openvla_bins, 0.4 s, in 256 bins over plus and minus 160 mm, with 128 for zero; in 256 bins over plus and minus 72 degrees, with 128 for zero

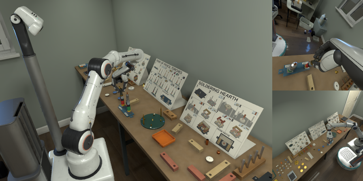R -114 -8 1420, 7 88 48, -99 0 15, 13, tips 21 49 177, 34 83 178, 9 84 178, -14 57 94, -30 55 84. Base. Camera 827, -7 -88 -48

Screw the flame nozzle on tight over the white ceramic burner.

128 128 128 128 128 128 23 128 126 128 128 123 128 128 132 128 128 128 128 128 128 128 128 128 128
